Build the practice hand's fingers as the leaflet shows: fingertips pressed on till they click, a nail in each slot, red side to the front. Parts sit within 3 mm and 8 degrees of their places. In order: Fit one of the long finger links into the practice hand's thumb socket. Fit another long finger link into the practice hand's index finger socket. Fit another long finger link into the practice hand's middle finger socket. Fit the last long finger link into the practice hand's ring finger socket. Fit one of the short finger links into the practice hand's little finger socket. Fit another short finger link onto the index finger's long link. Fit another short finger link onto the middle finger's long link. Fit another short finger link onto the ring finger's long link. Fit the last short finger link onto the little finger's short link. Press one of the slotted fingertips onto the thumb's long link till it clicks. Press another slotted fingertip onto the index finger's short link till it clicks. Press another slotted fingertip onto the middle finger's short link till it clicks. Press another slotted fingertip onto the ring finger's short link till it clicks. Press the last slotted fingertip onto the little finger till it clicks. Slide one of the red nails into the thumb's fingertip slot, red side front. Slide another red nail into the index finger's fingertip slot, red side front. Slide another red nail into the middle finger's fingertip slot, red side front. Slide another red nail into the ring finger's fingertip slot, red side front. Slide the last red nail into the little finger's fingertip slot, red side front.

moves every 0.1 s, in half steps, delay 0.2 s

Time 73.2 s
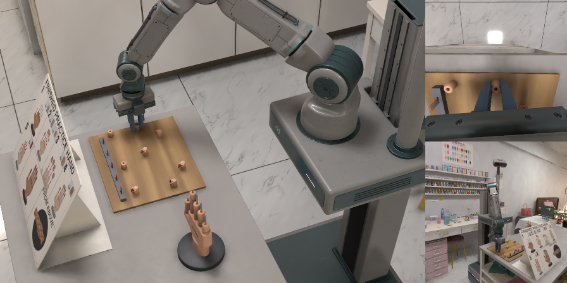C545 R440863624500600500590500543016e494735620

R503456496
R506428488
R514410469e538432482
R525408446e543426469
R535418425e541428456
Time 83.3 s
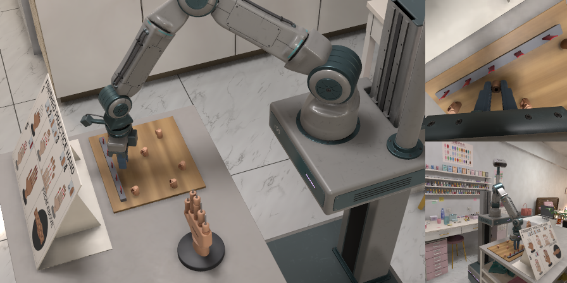C545 R434857585500600500508500600016e490734608

R540404450500502500500
R552412433500510500500
R560424422499518498500
R564432416499530498500
R564434416499540498500
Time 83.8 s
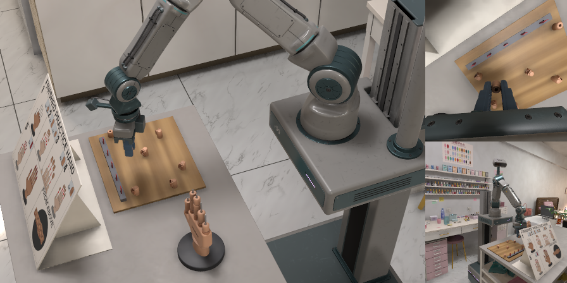C545 R443836574499600500513500599016e499719604

R564432416499546498500e552442446
R564432416499546498500e555448452
R564434416499546498500
R566438415499546498500
R570448409499548498500
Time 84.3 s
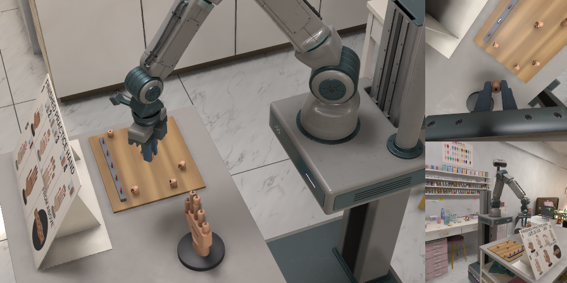C545 R459819552500600500547500588016e512703590

R571462408500548500500
R573478403500546500500
R573490403499546498500e527490454
R571498408499542498500e518496458
R564504421499534498500
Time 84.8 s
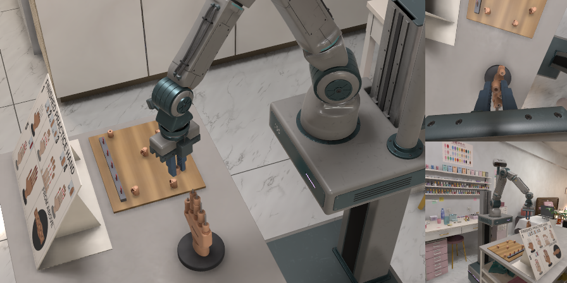C545 R477808529500600500579500562016e526694575

R546504443498520501500
R526502466498510501500
R510500484
R505500491499502498500
hold
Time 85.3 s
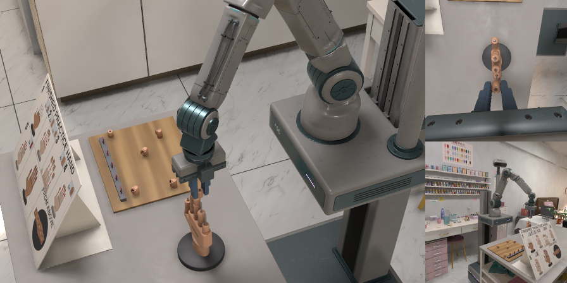C545 R488809514500600500590500544016e529693567

hold
hold
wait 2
R500508500503500501500
R501514502
R500518500503500501500
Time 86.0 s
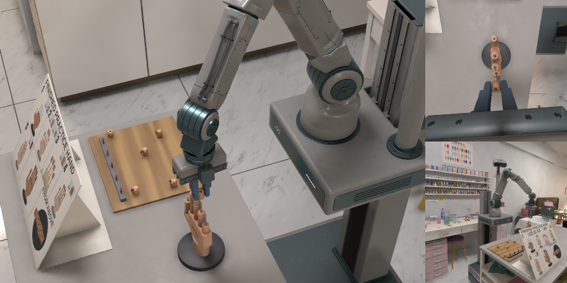C545 R489809513500600500590500543016e529693566

R500516500
R500516500
R500518500
R500524500
R500530500
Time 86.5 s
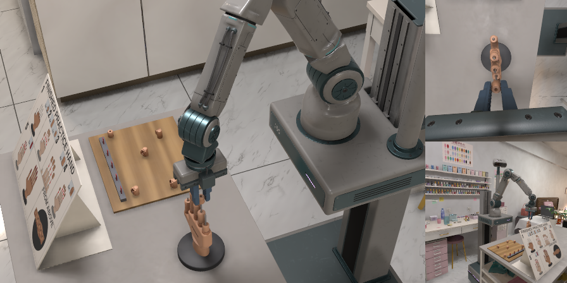C545 R489814513500600502590500543016e527695564

R500534500
R500532500
R500524500
R500512500
hold
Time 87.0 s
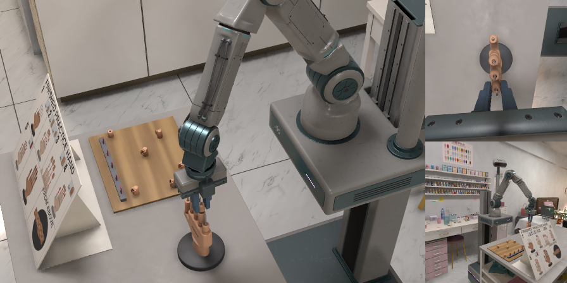C545 R489821513500600502590500543016e523698561

hold
hold
R500500500500500500513
hold
hold
hold
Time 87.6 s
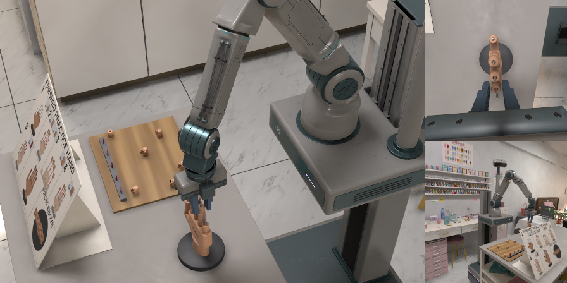C545 R489822513500600502590500543029e522698561

R500492500
R500480500497500499500
R495458507
R486432522e531474541
R471432545
R449456575500502500500
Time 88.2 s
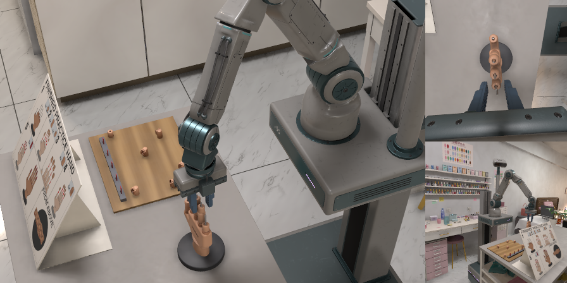C545 R488816514500600500590500543029e526695566

R435490595500504500500
R429514603500508500500
R432530603500512500500
R435542600500518500500
R434548598500524500500e453526536
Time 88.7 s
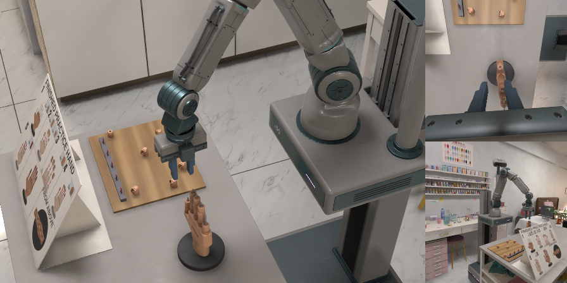C545 R476810532500600500591500541029e527693574

R434550598500528500500e449530538
R434548598501528502500e449532538
R436548597501528502500
R436548597500528500500
R437550596500530500500
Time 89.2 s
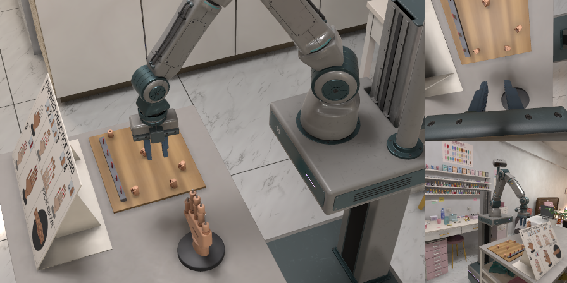C545 R460821557500600500598500521029e515700584

R436550597500528500500
R436550597501528502500e454552542
R436548597501528502500e455556546
R436548597501528502500e456560543
R436548597500528500500e456564543
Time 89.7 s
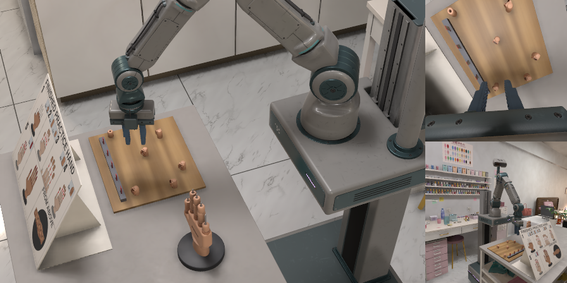C545 R443834582500600500600500496029e503711593

R437550596500528500500e458568542
R440548593500524500500e462570540
R443544585501518502500e467570538
R455534568501512502500
R471522545501508502500
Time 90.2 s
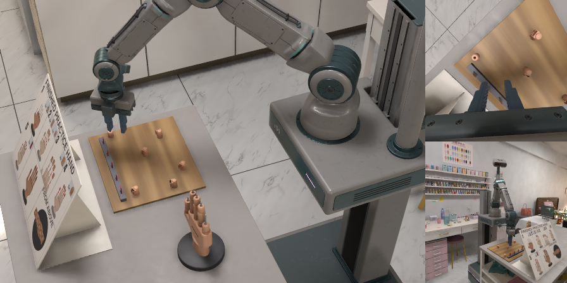C545 R427846606501600500596499473029e492728605

R484510523
R492504511
hold
hold
hold
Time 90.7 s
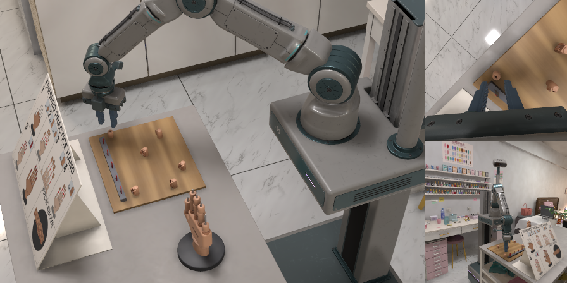C545 R420852617500600500594500467029e488738609

R502510499
R504524500
R504540500
R503546501
R503542501
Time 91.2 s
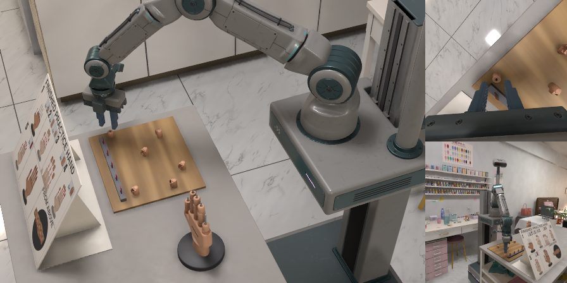C545 R421856617500600500594500467029e487740610

R501528502
R500516500
R500508500
hold
hold
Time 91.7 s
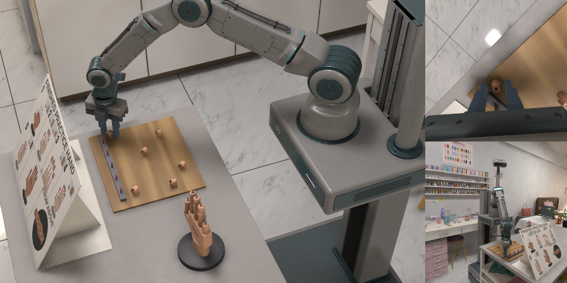C545 R421863617500600500594500467029e485744610

hold
R500500500500500500481
hold
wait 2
R500492500
R502480499500500500493
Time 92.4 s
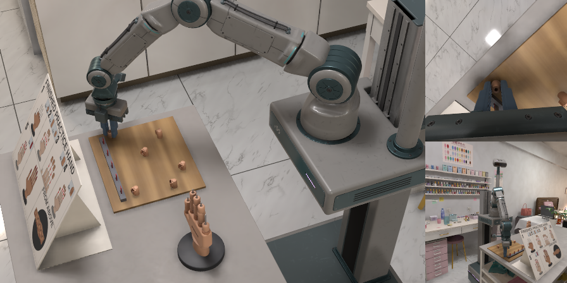C545 R421863617500600500594500467016e485745610

R504456494
R509426487e522446496
R519408466e532424484
R537406443e541412469
R553420417499498498500e543412455
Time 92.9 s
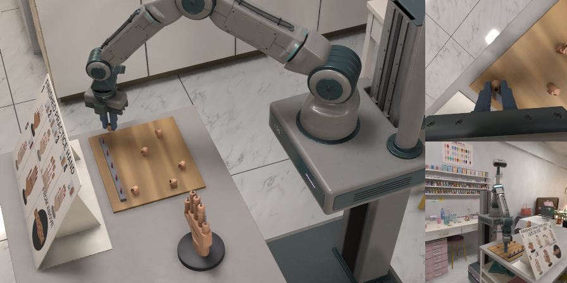C545 R423850615499600500594501467016e490734608

R562436402499494498500e545418450
R568448397499488498500e544428448
R569452394500482500500e547434449
R569452394500478500500e548440453
R569450394500474500500e549444454
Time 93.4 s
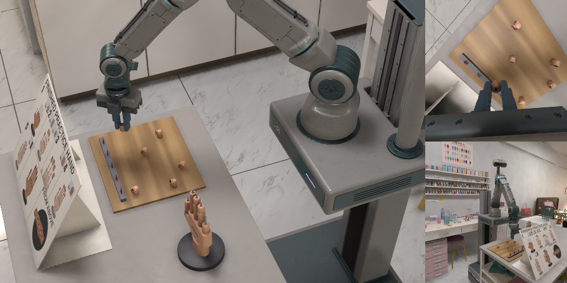C545 R436835593500600500596500472016e499717598

R567452395501472497500e550450456
R567452395499470498500
R567452395499470498500
R569450394500472500500
R569452394500472500500
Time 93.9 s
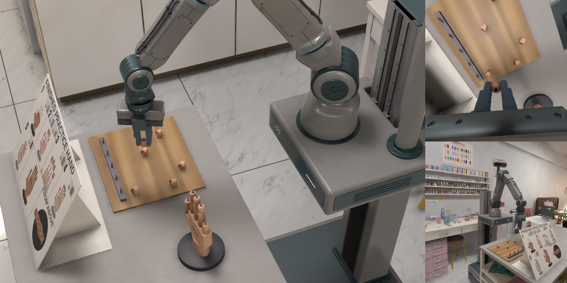C545 R453822566500600500600500496016e512703587

R569452394499472498500
R569458394499472498500e542478471
R570466391500470500500e534484473
R571478389500472500500
R573490388499472498500
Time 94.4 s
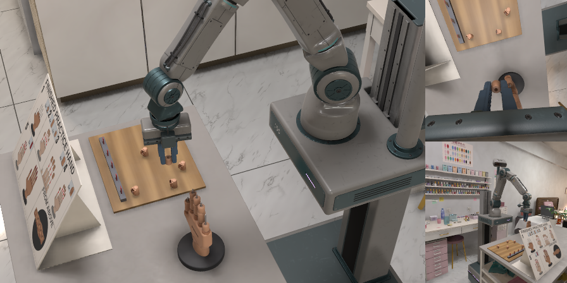C545 R471810539500600500598500521016e525694577

R569498394499476498500
R563502404500480500500
R550502423500486500500
R532502451
R517502474
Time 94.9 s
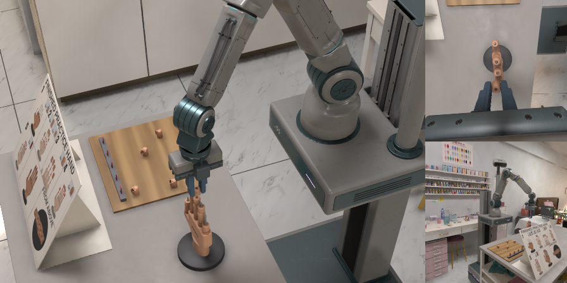C545 R488809513500600501591500541016e529693567

R506502490
R502500495
R501500497500498500500
hold
hold
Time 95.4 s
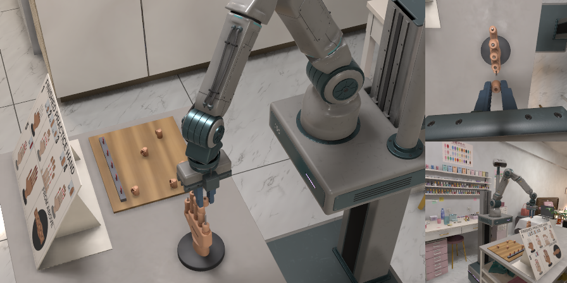C545 R491809508500600500590500543016e529694563

hold
hold
hold
R499500503
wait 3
R501510502
R501522502
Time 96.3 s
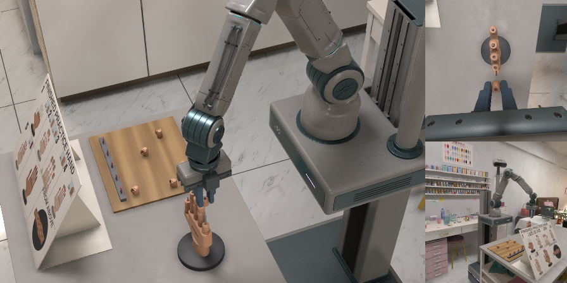C545 R491809508500600500590500543016e529694563

R500532500
R500532500
R500528500e480512494
R501522502
R500520500
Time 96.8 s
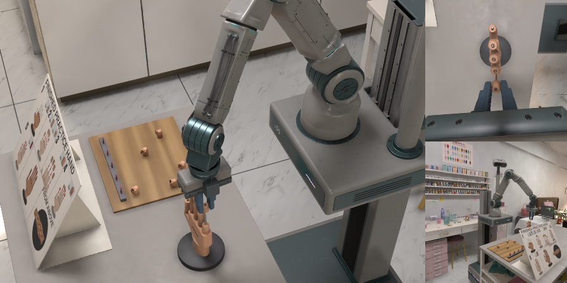C545 R491815508500600501590500543016e527696561

R502520499
R500524500
R498528501
R500534500
R500532500
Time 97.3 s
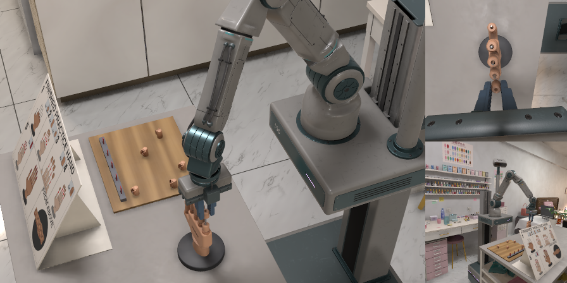C545 R491822508500600500590500543016e522699559

R500522500
R501512502
hold
R500500500
hold
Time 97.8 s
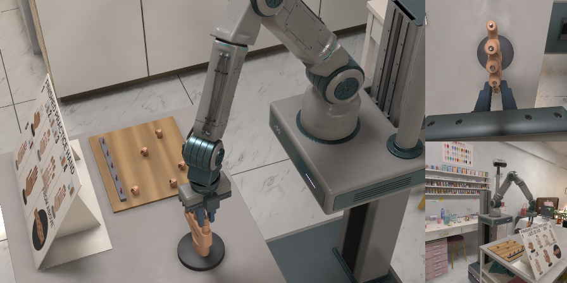C545 R491827508500600500590500543016e520701557

hold
R500500500500500500517
hold
hold
hold
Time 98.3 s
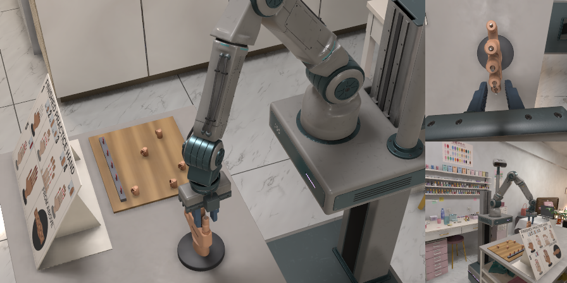C545 R491827508500600501590500543033e520701557

R500492500
R500480500
R499456503
R498428510
R490418529
R480426556
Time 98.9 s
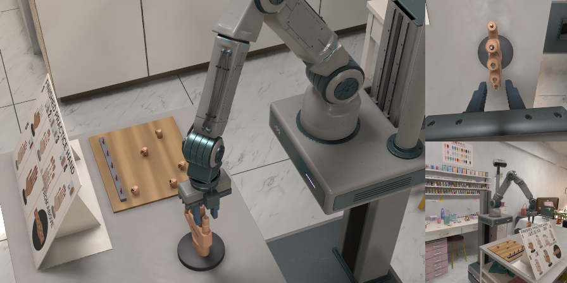C545 R491823508500600501590500543033e522699559

R470456581500502500500e529476557
R463494595500504500500
R462530598500508500500
R465554590500512500500
R469566584500514500500
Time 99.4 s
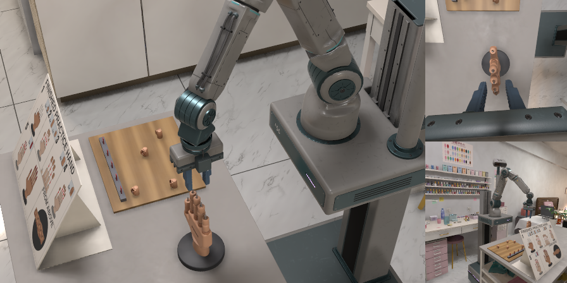C545 R485810526500600500591500541033e530692573

R471576578500514500500
R472580576500514500500
R472580576500514500500
R471580574500514500500
R474580575500516500500e439544520
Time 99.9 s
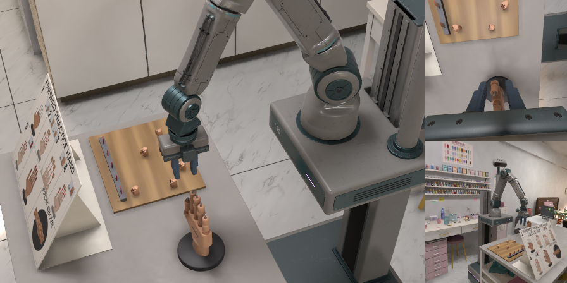C545 R478826544500600500595500531033e521697576

R475578572500514500500e440546522
R475574568501512502500e444548522
R478560555501510502500
R486540536
R492520521
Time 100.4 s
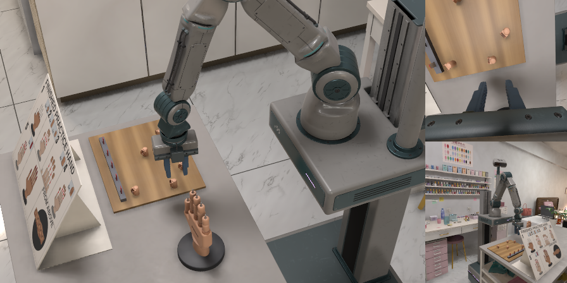C545 R471846563500600500598500520033e505708581

R498508510
R498504505
hold
hold
hold
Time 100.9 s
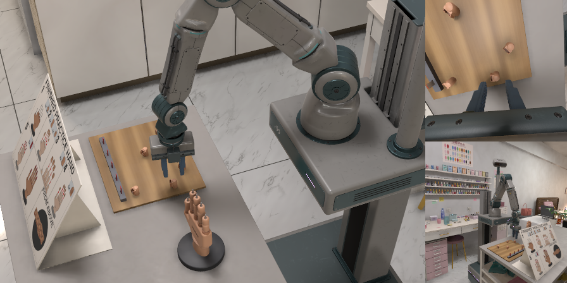C545 R469852569500600500599500517033e501712583

R500510500500502500500
R500524500
R497540499
R497546499
R498540501
R501528502
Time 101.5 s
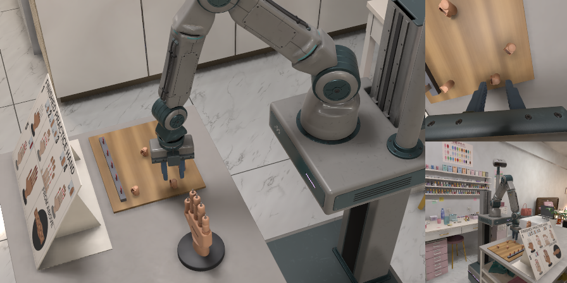C545 R469856568500600500599500516033e498715582

R500516500
R498510501
hold
hold
hold
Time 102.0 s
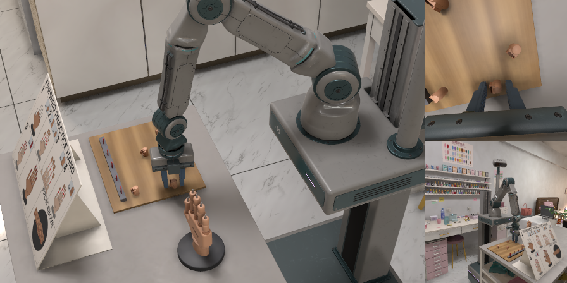C545 R469863569500600500599500516033e494721580

R502500499500502500478
hold
R500500500500500500500
hold
R500492500
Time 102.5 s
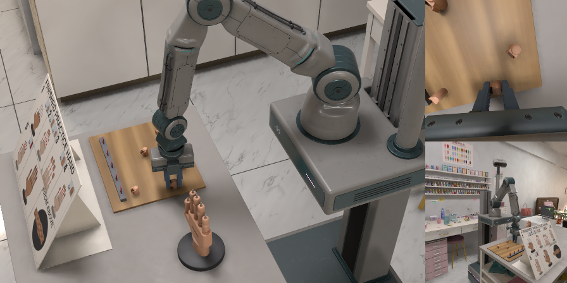C545 R469863569500600500599500516020e494721579

R500478500
R500454500
R502428499
R503406496
R503396492e568434527
R503392488500496500500e572436525
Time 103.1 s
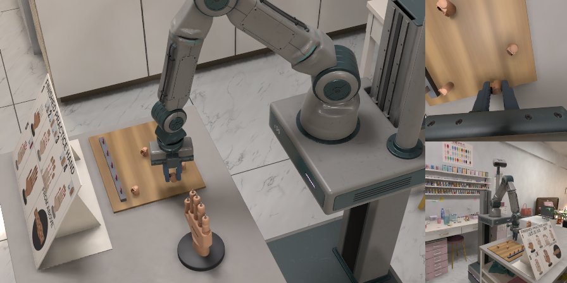C545 R469855569500600500599500516020e499714582

R506392484502492499500e576442519
R508392479501488497500e576446510
R508394476499486498500e575454504
R511402462500484500500e568460494
R515416444500484500500
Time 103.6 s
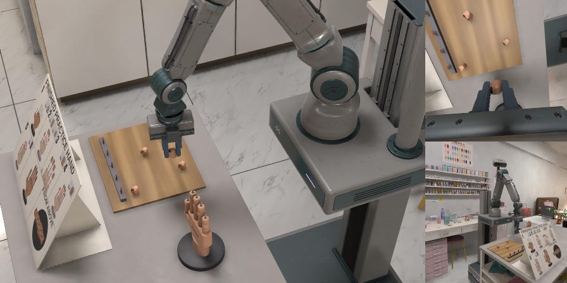C545 R470828565500600500598500521020e518698587

R523440423500484500500
R527466407499484498500
R530488399500482500500
R528500400500484500500
R523504418500488500500
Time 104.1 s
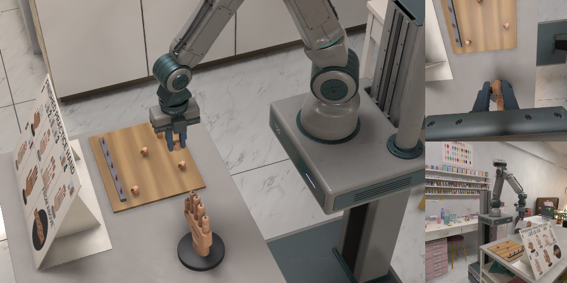C545 R474809549500600500594500534020e531691582

R516504446
R509502472497496499500
R505500487
R502500495
hold
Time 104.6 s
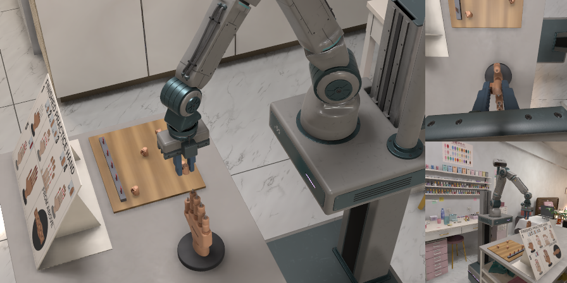C545 R479809532500600500590500543020e529692575

hold
hold
R498510501
R500524500
R499540498e471516496
R499550498e463520493
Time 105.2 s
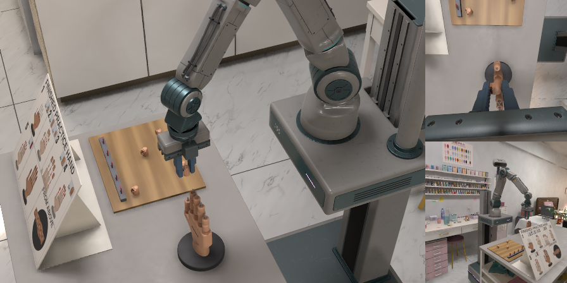C545 R480811531500600500590500543020e527693575

R500556500e462522489
R502554499e466522485
R502542499e474518488
R500528500e482512491
R499516503e489506496
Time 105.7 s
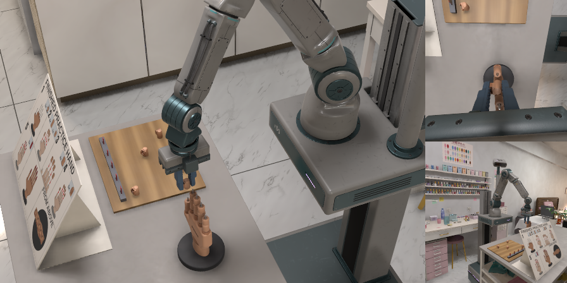C545 R480822531500600500590500543020e520697573

Re495504498
R500502500
hold
hold
R500506500
R502512499
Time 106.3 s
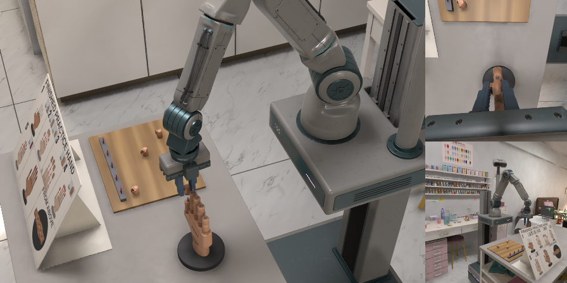C545 R480826531500600500590500543020e517699572

R502514499
R500514500
R501512502503500501500
R501514502
R500514500500500500500
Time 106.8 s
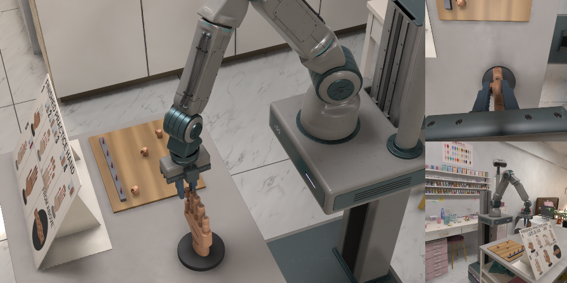C545 R480829531500600500590500543020e516700571

R500514500
R500510500
hold
hold
R500510500
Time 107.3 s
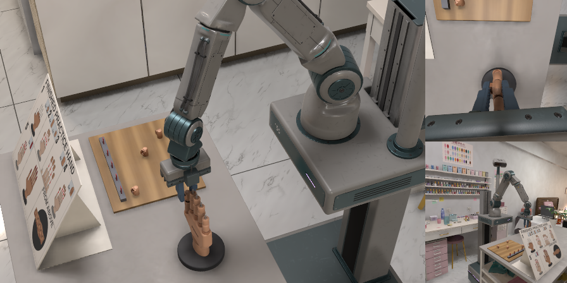C545 R480832531500600500590500543020e514702569

R500514500
R500518500
R500522500
R500526500
R500522500
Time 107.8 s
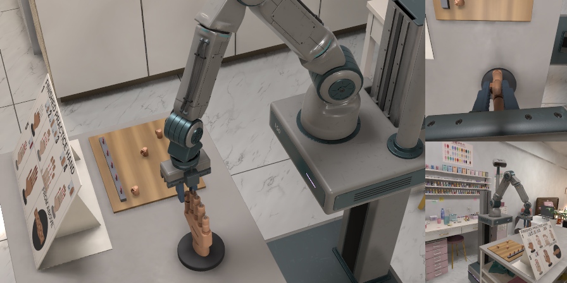C545 R480832531500600500590500543020e514702569

hold
hold
R502514499
R502506499
R502500499
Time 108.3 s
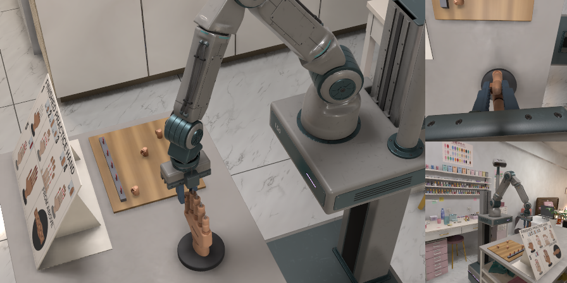C545 R480833531500600500590500543020e513703568

R500498500
hold
hold
R500496500500500500513
hold
hold
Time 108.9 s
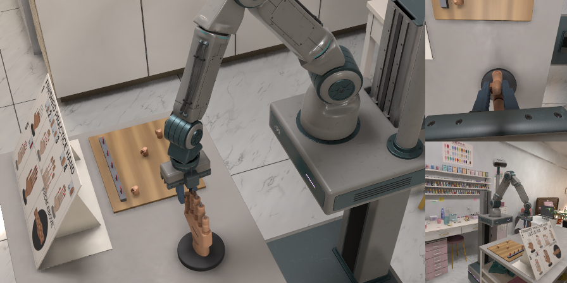C545 R480833531500600500590500543020e513702568

R500500500
R500494500
R500480500
R501456506
R499434516e540468538
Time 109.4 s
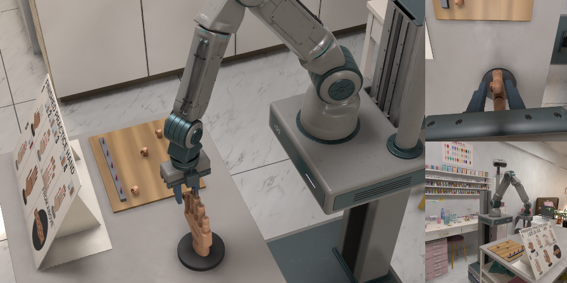C545 R480831531500600500590500543033e515701569

R496428537
R493442568500498500500
R491474588500494500500
R490506596500488500500
R489534594500480500500
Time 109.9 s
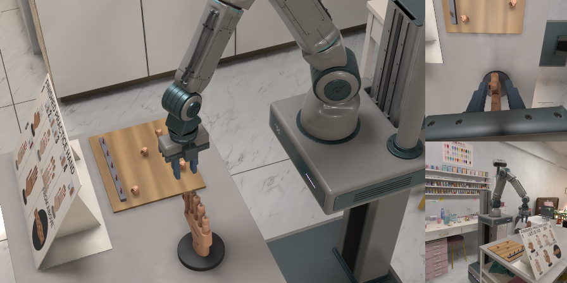C545 R479818541500600500590500544033e524695577

R491552588500476500500
R493564583502472499500
R492570577502472499500e451534541
R491574573500472500500
R492576572500472500500
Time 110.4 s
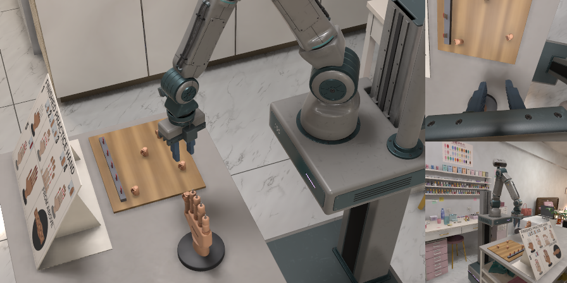C545 R477829563500600500579500561033e521696588

R494574571501472502500
R494572567501474502500
R495558555500480500500
R496540537500488500500
R497520521
